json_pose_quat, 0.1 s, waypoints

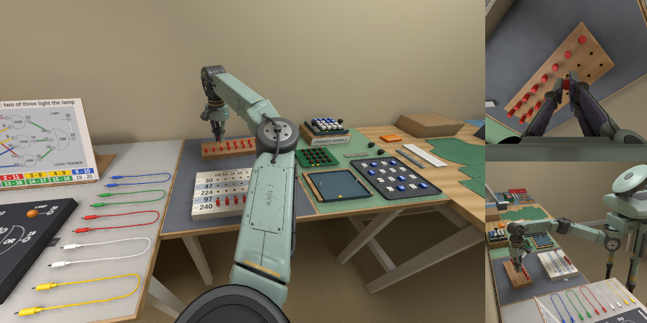R 873 -1 82, 1 0 -100, 66 75 0, 9. Base. Head -8 40. Camera 241 -12 461, 76 -11 -64, -14 -99 0
{"arm": {"position": [0.873, -0.001, 0.082], "rotation": [0.003, 0.352, 0.936, 0.001], "gripper": 0.009}, "base": [0.000, 0.000, 0.000], "head": [-0.142, 0.694]}

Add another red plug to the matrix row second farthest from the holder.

{"arm": {"position": [0.819, -0.008, 0.113], "rotation": [0.002, 0.351, 0.936, 0.001], "gripper": 0.000}, "head": [-0.143, 0.690]}
